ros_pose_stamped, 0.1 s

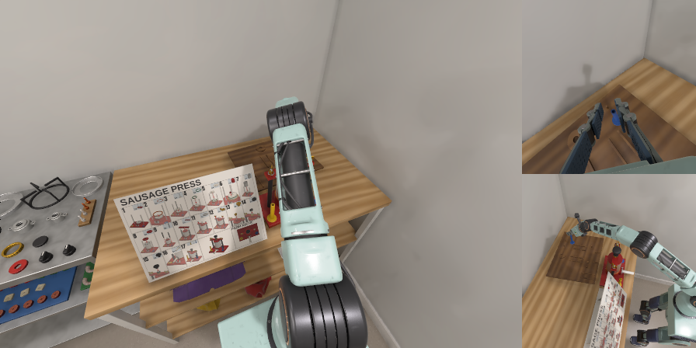R 818 -349 144, 64 -29 -71, -41 -91 -1, 28. Base. Camera -2 106 711, 67 -25 -70, -36 -93 0
pose: {position: {x: 0.8182, y: -0.3491, z: 0.1439}, orientation: {x: 0.903, y: -0.197, z: 0.374, w: 0.077}}
gripper: {position: 0.0282}
base: {forward: 0.0000, left: 0.0000, turn_left: 0.000}

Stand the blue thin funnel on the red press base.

pose: {position: {x: 0.8210, y: -0.3536, z: 0.1371}, orientation: {x: 0.899, y: -0.205, z: 0.378, w: 0.083}}
base: {forward: 0.0000, left: 0.0003, turn_left: 0.000}
